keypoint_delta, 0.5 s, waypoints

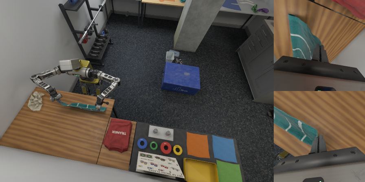R -873 1319 555, 18 91 -38, -80 -9 -59, 3. L -416 1320 475, -29 91 -30, -7 -33 -94, 3. Base. Camera 2361, 2 87 49, 100 -2 0

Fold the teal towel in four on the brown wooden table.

R493543457496500497504501503 L491542457503501504503499496 B500500500
